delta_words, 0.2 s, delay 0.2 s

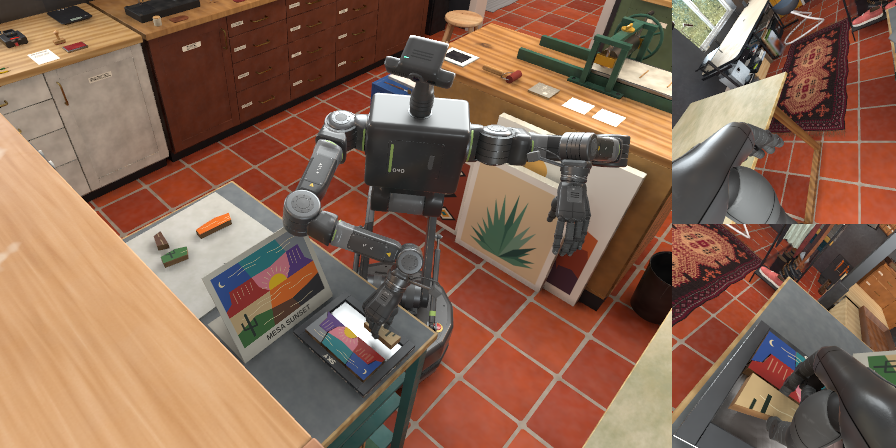R 137 1125 788, 0 100 0, -71 0 -71, 12, tips 15 29 124, 15 66 125, 6 45 63, -10 43 56, -22 42 51. L 564 872 908, 0 100 0, 14 0 99, 96, tips 15 12 123, 21 -106 124, 4 -106 125, -13 -107 122, -28 -104 102. Base. Camera 1913, 1 68 73, 100 -1 0

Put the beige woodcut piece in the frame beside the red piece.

R right 1 down 27 away 1 ccw 1 close 12t501514496i502487496m500500500r500500500l501499501 L right 0 tipaway 0 B500500500
